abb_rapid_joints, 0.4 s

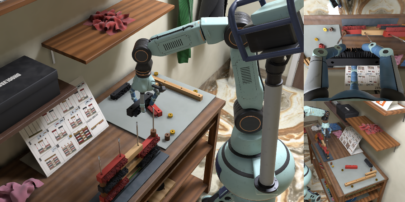R joints 0 1 106 0 66 -31, 399 -1 342, 0 1 -100, 86 51 0, 52, tips 0 -32 146, 28 14 146, -33 19 146. Torso joints 285. Base. Camera 220 1181 1289, 10 -78 -61, -99 -12 -1
MoveAbsJ [0.3,0.7,105.5,0.4,66.4,-31.2], vmax, fine, tool0;
g_MoveTo 51.6;
Set_thumb [0.0,-32.5,146.0];
Set_index [27.6,13.8,145.7];
Set_middle [-33.2,18.8,146.5];
Set_torso [284.7];
Set_base [0.0,0.0,0.0];

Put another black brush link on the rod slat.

MoveAbsJ [-1.8,-1.1,110.2,-0.5,64.0,-28.8], vmax, fine, tool0;
g_MoveTo 36.8;
Set_thumb [0.0,-29.0,144.8];
Set_index [21.6,13.6,144.5];
Set_middle [-22.5,12.9,143.7];
